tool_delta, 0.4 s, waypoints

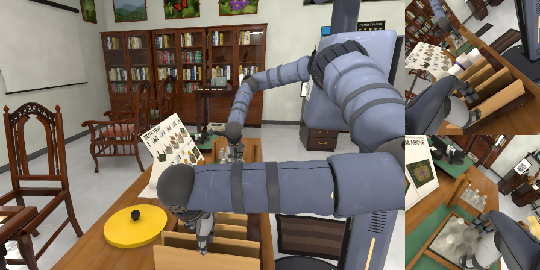R 128 469 1051, -3 100 2, 25 -1 97, 62, tips 16 7 124, 21 81 126, 4 86 126, -12 77 122, -28 90 109. L -4 381 427, 0 100 0, -19 0 -98, 19, tips 15 -30 124, 24 -64 126, 6 -64 125, -10 -40 66, -21 -39 60. Base. Camera 501, -1 30 95, 100 2 0

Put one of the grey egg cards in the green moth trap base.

R500500493501499500515t500493500i500513500m500509500r500516500l500507497 L500500500500500499501t500501500i500501500m500500500r500500500l500500500 B501500500
